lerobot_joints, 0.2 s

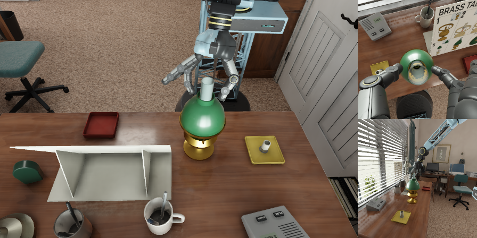R joints 20 21 6 113 -6 23 95, 722 -176 308, 37 -10 -92, -25 -97 1, 71, tips 0 -49 176, 30 125 157, 0 46 178, -30 121 160. Torso joints 508. Camera 1240 -246 754, -66 -2 -75, -4 100 1
{"j1.pos": 19.6, "j2.pos": 21.0, "j3.pos": 5.8, "j4.pos": 113.4, "j5.pos": -5.9, "j6.pos": 23.2, "j7.pos": 94.8, "grip.pos": 47, "thumb_x.pos": 0.0, "thumb_y.pos": -48.7, "thumb_z.pos": 176.2, "index_x.pos": 30.3, "index_y.pos": 124.6, "index_z.pos": 156.9, "middle_x.pos": 0.0, "middle_y.pos": 45.7, "middle_z.pos": 177.9, "ring_x.pos": -30.3, "ring_y.pos": 121.4, "ring_z.pos": 159.9, "t1.pos": 508.5}

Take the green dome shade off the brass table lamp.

{"j1.pos": 19.2, "j2.pos": 21.8, "j3.pos": 5.3, "j4.pos": 113.9, "j5.pos": -6.1, "j6.pos": 21.8, "j7.pos": 95.0, "grip.pos": 47, "thumb_x.pos": 0.0, "thumb_y.pos": -49.1, "thumb_z.pos": 176.1, "index_x.pos": 30.3, "index_y.pos": 124.7, "index_z.pos": 156.7, "middle_x.pos": 0.0, "middle_y.pos": 45.5, "middle_z.pos": 178.0, "ring_x.pos": -30.3, "ring_y.pos": 125.7, "ring_z.pos": 155.8, "t1.pos": 508.6}
